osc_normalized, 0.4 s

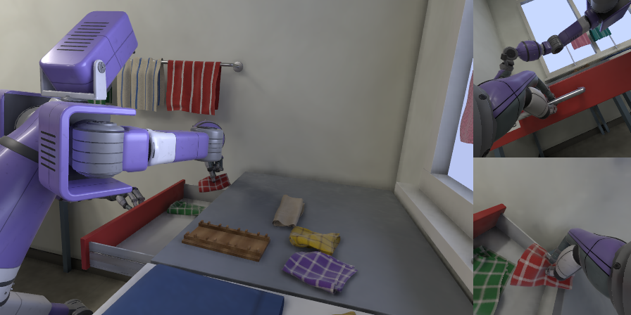R 702 69 797, 8 -17 -98, 90 43 -1, 0, tips 14 33 124, 17 51 126, 6 45 63, -10 43 56. L 403 178 698, 5 -79 -62, -26 58 -77, 0, tips 14 -44 123, 21 -55 125, 4 -50 123, -12 -48 120. Base. Camera -189 -773 1157, 76 62 -21, 64 -76 6

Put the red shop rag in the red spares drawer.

[0.038, 0.000, -0.246, -0.050, -0.036, -0.025, 1.00, 0.000, 0.000, 0.000, 0.000, 0.000, 0.000, 0.000, 0.000, 0.000, 0.000, 0.000, 0.000, 0.000, 0.000, 0.000, 0.000, 0.000, 0.000, 1.00, 0.000, 0.000, 0.000, 0.000, 0.000, 0.000, 0.000, 0.000, 0.000, 0.000, 0.000, 0.000, 0.000, 0.000, 0.000]
